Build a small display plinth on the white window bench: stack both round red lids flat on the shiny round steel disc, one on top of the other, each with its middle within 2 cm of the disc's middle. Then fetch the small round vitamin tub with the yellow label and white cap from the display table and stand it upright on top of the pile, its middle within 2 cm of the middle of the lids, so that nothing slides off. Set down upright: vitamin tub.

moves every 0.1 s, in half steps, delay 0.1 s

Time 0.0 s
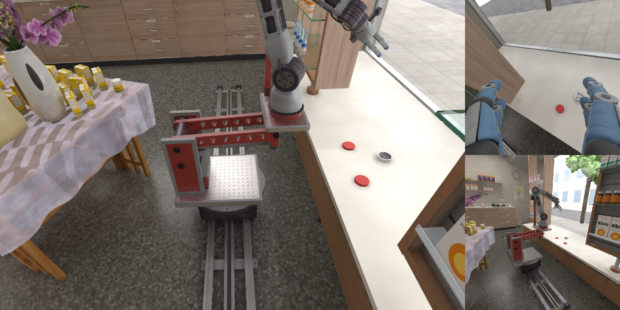C541 R645598547562559551547524415126t518426647i518574647m482574647r482426647e527525552

hold
R500510496498502502500t500504500i500496500m500496500r500504500
R503526490496506506500t500507500i500493500m500493500r500507500
R511544485491512509500t500510500i500490500m500490500r500510500
R522560480485516513500t500510500i500490500m500490500r500510500
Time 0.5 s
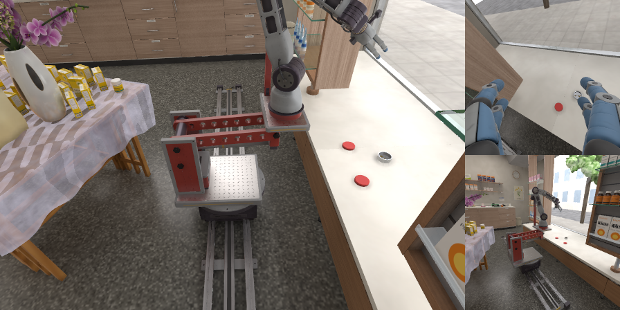C541 R646602545562563547542523413117t518433647i518566647m482566647r482434647e528525551

R544570477481516517500t500509500i500490500m500490500r500510500
R568572475475516516500t500507500i500490500m500490500r500510500
R586572474473516516500t500505500i500496500m500496500r500504500
R592570475473518512500t500505500i500496500m500496500r500504500
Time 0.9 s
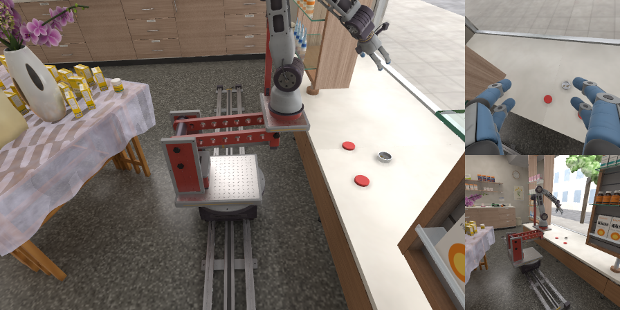C541 R655615540559574532532515406096t518443647i518556647m482556647r482444647e537521543

R590574470475520508500t500498500i500495500m500495500r500505500
R583578464475522506500t500507501i500480500m500480500r500520500
R561588456476524504500t500499500i500499500m500499500r500501500
R536598452474526502500t500502499
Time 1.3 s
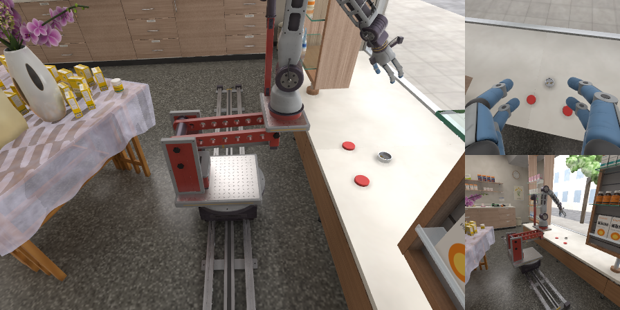C541 R673630533557582511518500402081t518447648i518545647m482545647r482455647e562519536

R515590455478522500500
R511572465484516499500r500496499
R508554473490512497500
R508552476492510497500
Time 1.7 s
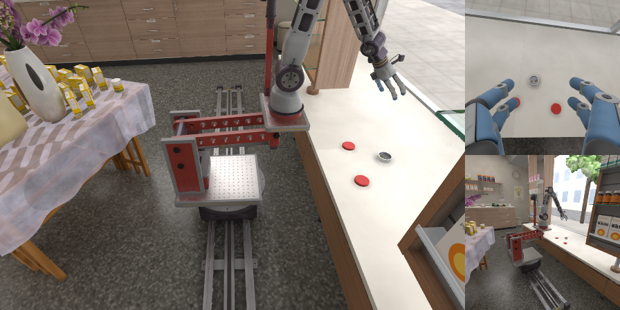C541 R677647524557582492505487401089t518447646i518552647m482552647r482448647e581521534

R508558473492510495500
R513578461492514495500
R516596451494518494500
R514608447497518492500
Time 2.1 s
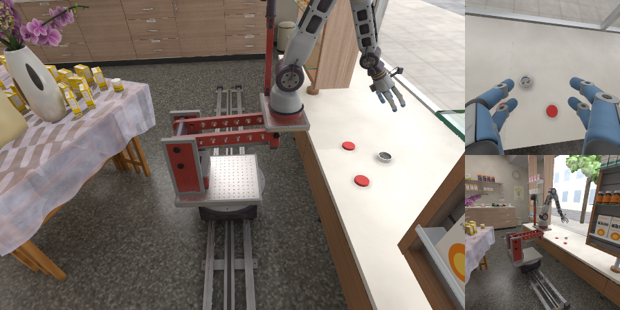C541 R679660518558580483496482402089t518447646i518552647m482552647r482448646e596525533

R508610446501518490500
R502612446505518490500
R496612448509518491500
R488612451513518489500
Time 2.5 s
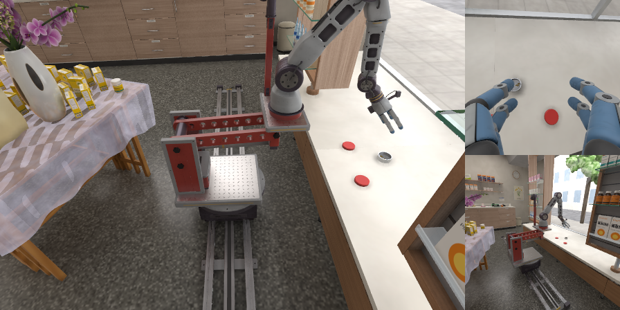C541 R680682507560577477483484403089t518447646i518552647m482552647r482448646e622539526

R479610454515518489500
R471610458515518491500
R463610463513516493500
R454610469510514495500
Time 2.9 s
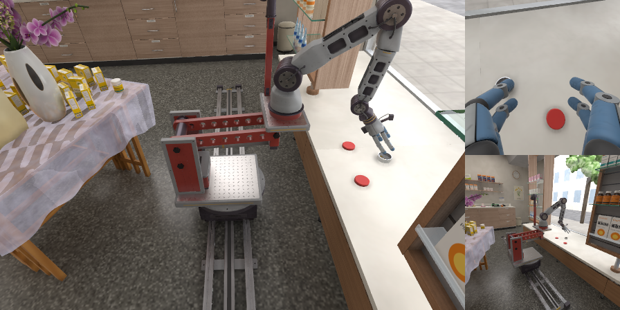C541 R676704498562575477470496405089t518447646i518552647m482552647r482448646e641560512

R452606474506512496500
R449596482502510500500
R451586486500510502500
R457576489500508502500
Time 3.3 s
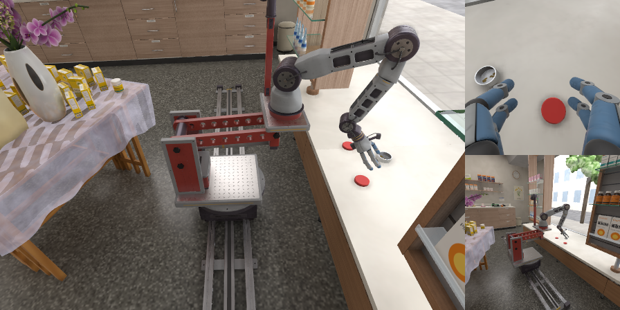C541 R666724493561575475463500407089t518447646i518552647m482552647r482448646e651584500

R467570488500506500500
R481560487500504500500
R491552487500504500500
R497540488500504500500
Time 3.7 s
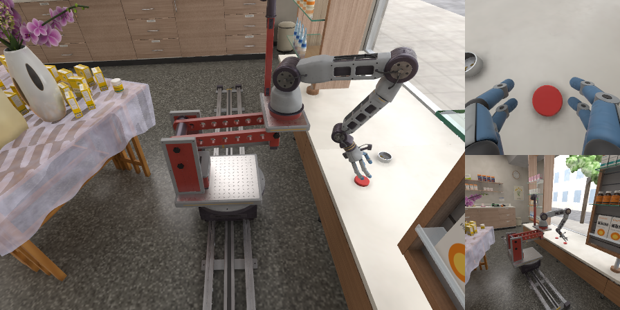C541 R661738491560575473459500409089t518447646i518552647m482552647r482448646e655602493

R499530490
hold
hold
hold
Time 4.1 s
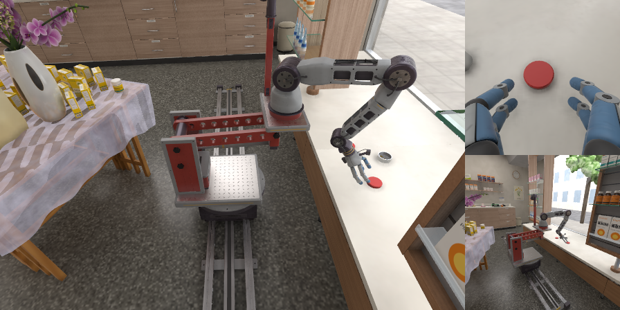C541 R661743489560575472458500409089t518447646i518552647m482552647r482448646e655608491

hold
R516498495
R533496488
R551494484
R562494480500498500500
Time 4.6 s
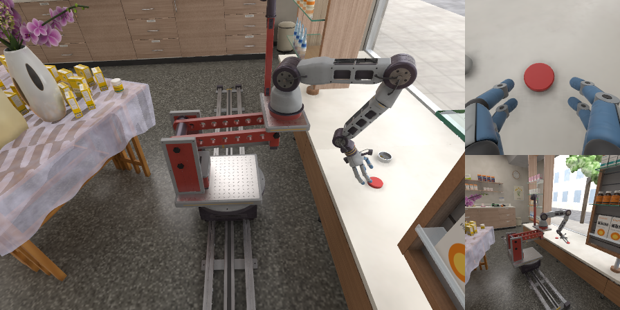C541 R664742488560575472458500409089t518447646i518552647m482552647r482448646e655606492

R566498479
R560508480500498498500
R537524487
R517536493
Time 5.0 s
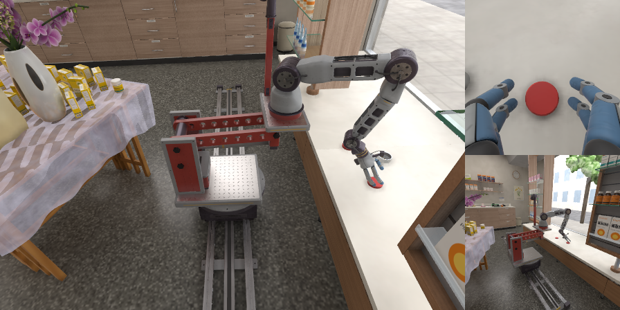C541 R677743484561575473459500409089t518447646i518552647m482552647r482448646e655604493

R504534498
R500526500t500504500i500499499m500499499r500502500
R500516500t500508500i500496499m500496499r500506500
Rt500511500i500493500m500493500r500509500
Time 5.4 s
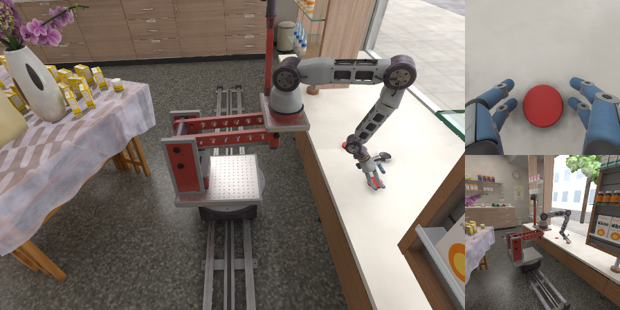C541 R678748483561575473459500409088t518448646i518552647m482552647r482448646e656609493

R500502500t500509500r500505500
Ri500494500m500494500r500505500
Rt500497500i500495500m500495500r500505500
Rt500498500i500495500m500495500
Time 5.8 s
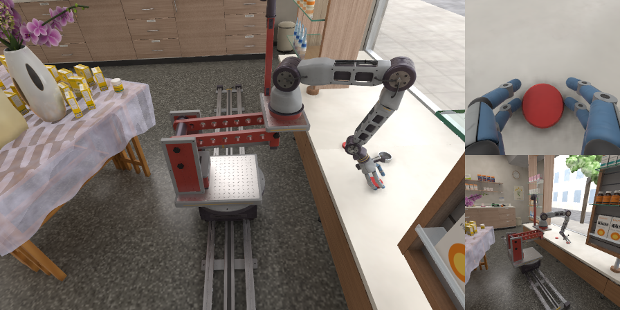C541 R678749483561575473459500409070t518459646i518545647m482546647r482455646e656610493

Rt500501500m500499500r500501500
R500492502t500507500i500493500m500492500r500507500
R502478504t500512499i500486498m500484498r500516498
R507462513500496500500t500514498i500480497m500477497r500523497
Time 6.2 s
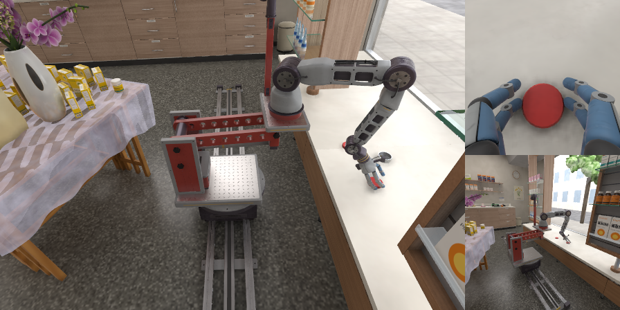C541 R678749483561575473459500409064t518459646i518540647m482544647r482457646e656610493

R514452525500494500500t500496500i500504500m500497500r500502500
R523452544500488500500r500502500
R531458564500484500500m500497500
R538468579498480500500m500496500r500504500
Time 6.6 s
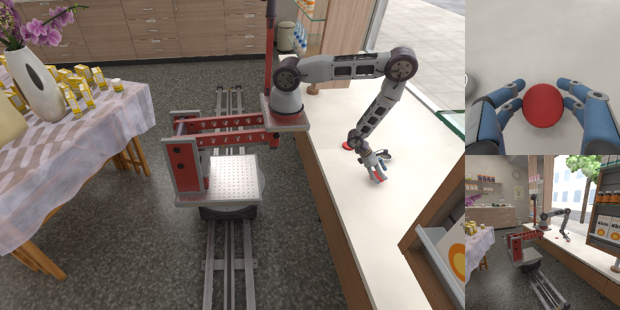C541 R681741488562575475463500407055t518463646i518534646m482543647r482457647e657601498

R542478587498480500500m500495500r500505500
R542488585500480500500
R538496579502480500500m500494500r500506500
R535500569500482500500
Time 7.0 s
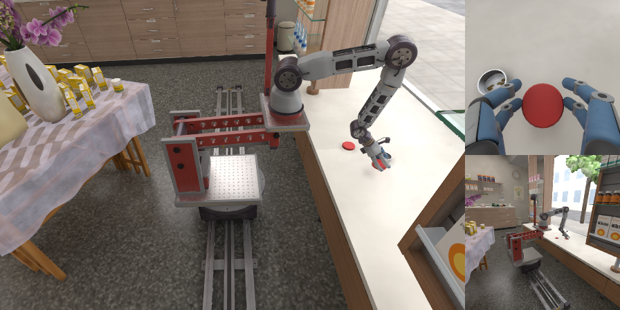C541 R689736505565574483476499403064t518459646i518539646m482543647r482457647e660596512

R532500562500484500500r500507500
R526500554500488500500m500493500
R521500546500490500500r500508499
R517502535500492500500m500492499r500508499
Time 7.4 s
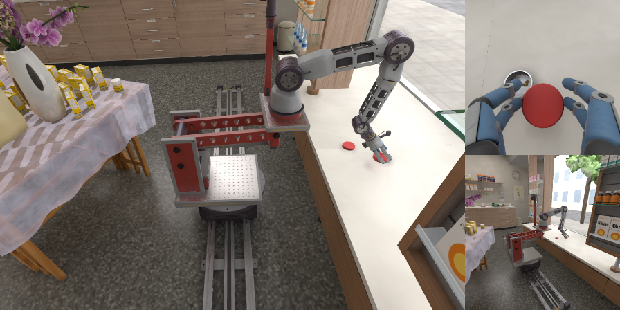C541 R695736518566574491487499401064t518459646i518540646m482543647r482457647e661595523

R514502529502492500500
R511500519m500491499r500508500
R505500510500498500500m500491499r500509500
Rm500490499
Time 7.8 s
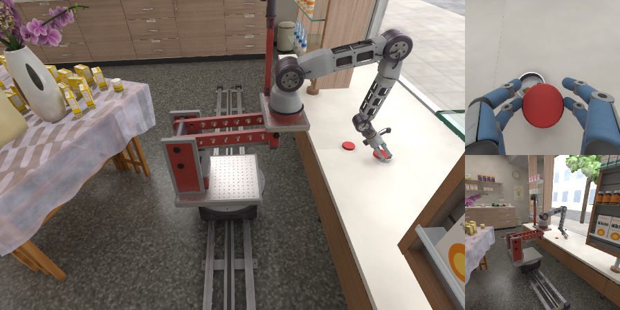C541 R698736524566575494491500400064t518459646i518540646m482543647r482458646e662595527

hold
Rr500510499
R502500500m500490499r500511499
R514502505500498500500m500489499
R527504512r500512499
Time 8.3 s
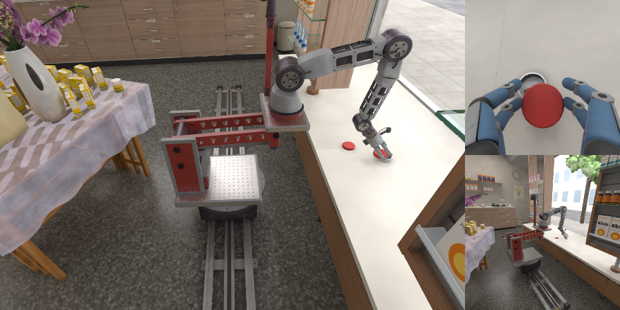C541 R698736525566575494492500400064t518459646i518540646m482542646r482457647e662595528

R541508519500496500500
R547510521502494500500m500488499
R541516519502494500500r500513499
R531522514
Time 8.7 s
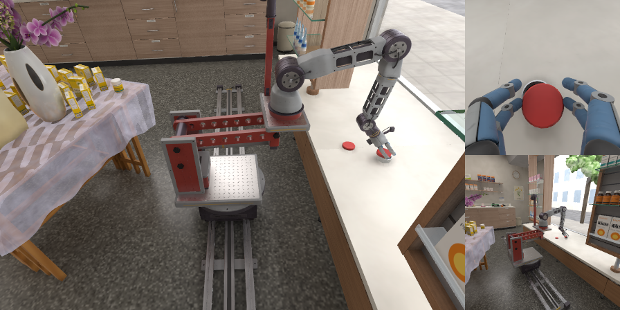C541 R706738528567575497495500400064t518459646i518540646m482542646r482458647e663597531

R517526509500498500500m500487499r500514499
R508524505
R502516500
R500510500t500498500i500503500m500489499r500512498
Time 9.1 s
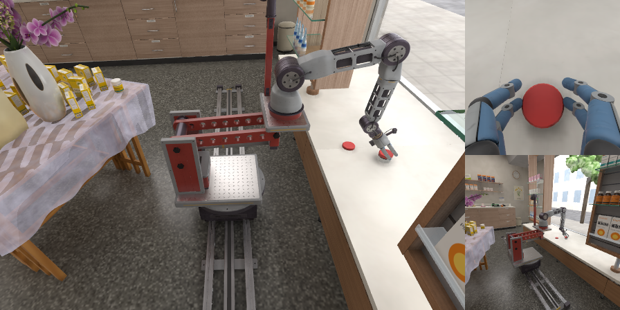C541 R710742530566575498496500400064t518459646i518540646m482542646r482458647e664601532

Rt500494500i500507500m500492500r500508499
R500504500t500491501i500510501m500497501r500503500
Rt500490500i500511500m500501501r500499501
Ri500507500m500503501r500497501
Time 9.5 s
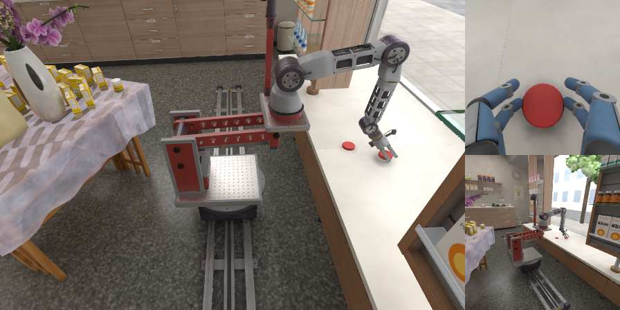C541 R710743530567575498496500400075t518454647i518545647m482543647r482458647e664603532

Rm500504500r500495500
Rt500499500m500506500r500494500
Rm500506499r500493499
Rm500505499
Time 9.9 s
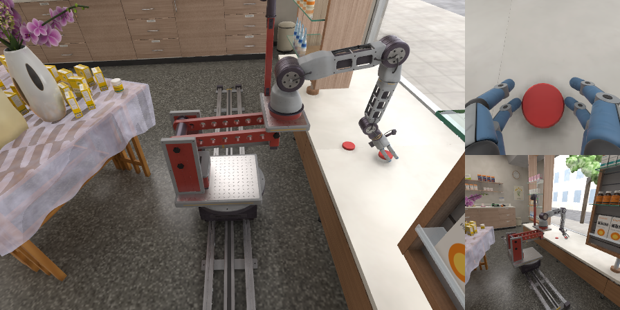C541 R710744530567575498496500400088t518448646i518552647m482547647r482453647e664603532

hold
R500492500r500498500
R500476500m500501500
R494458504
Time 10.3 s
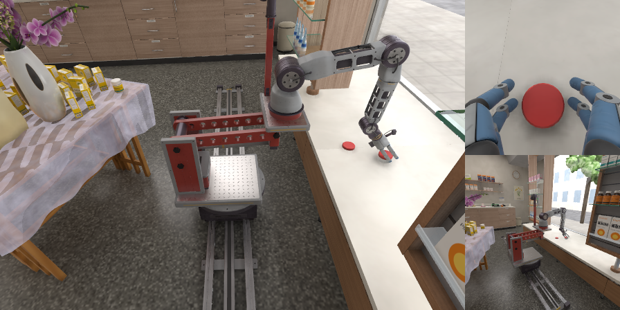C541 R710743530567575498496500400088t518447647i518552647m482552647r482448647e664601532

R483448513500498500500
R464456527500494500500
R439484546500490500500
R419508560500488502500
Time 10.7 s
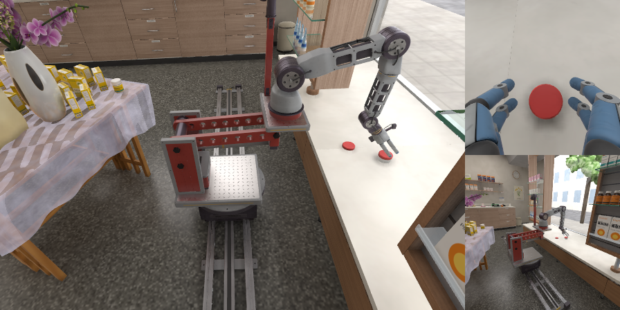C541 R706734533567575499498500400088t518448647i518552647m482552647r482447647e662593533

R413520566500486502500
R415520564498486500500
R420520558500486500500
R428516553500486500500
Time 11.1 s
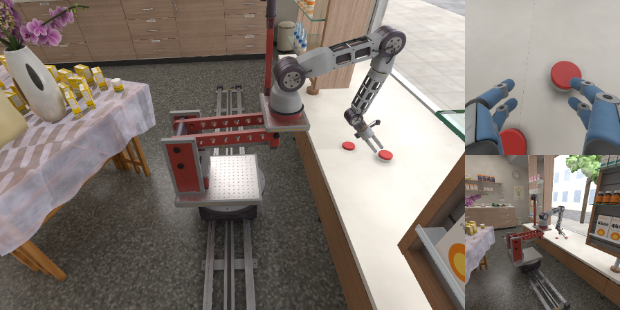C541 R690737545566575504507500400088t518448647i518552647m482552647r482447647e663597543

R437514546500486500500
R445514540500488500500
R455512533500490500500
R464508527500492500500
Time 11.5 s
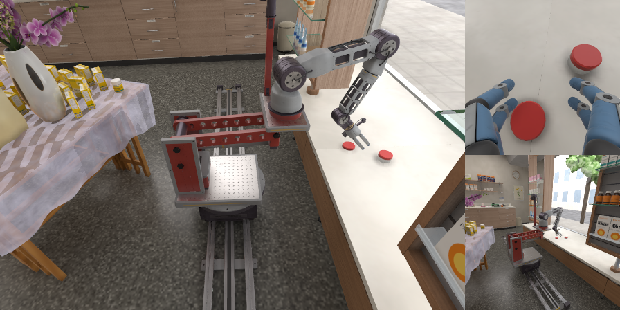C541 R676740555565575510516500401088t518448647i518552647m482552647r482447647e663603553

R470506522500494500500
R479504515500494500500
R491502507
hold
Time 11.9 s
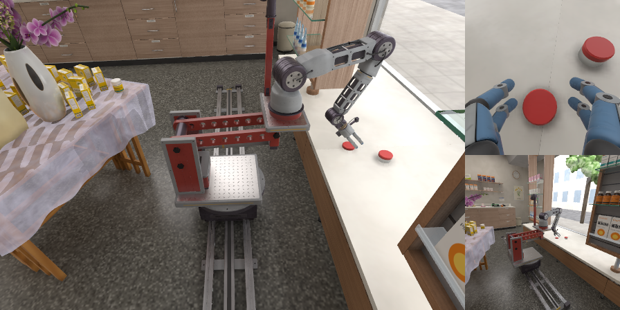C541 R670741559565575513521499402088t518448647i518552647m482552647r482447647e663606558

hold
hold
R498512502
R498524504502500502500
R496532506
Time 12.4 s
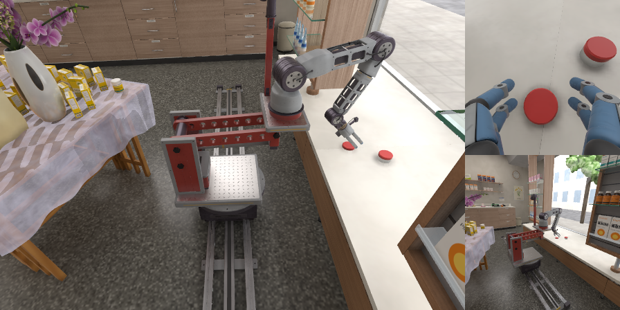C541 R670742560565575514521499402088t518448647i518552647m482552647r482447647e663608558

R498530504
R498526502
R500520500t500502500i500498500m500498500r500502500
R500512500t500506500i500495500m500495500r500505500
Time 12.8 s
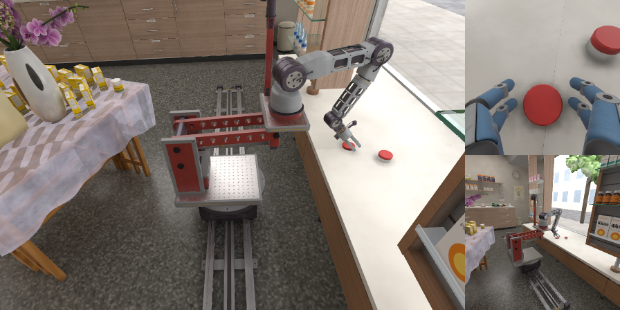C541 R669748560564575514521500402088t518448647i518552647m482552647r482447647e664614559

Rt500509500i500492500m500492500r500508500
R500502500t500510500i500490500m500490500r500510500
Rt500501500i500494500m500494500r500506500
Rt500494500i500499500m500499500r500501500
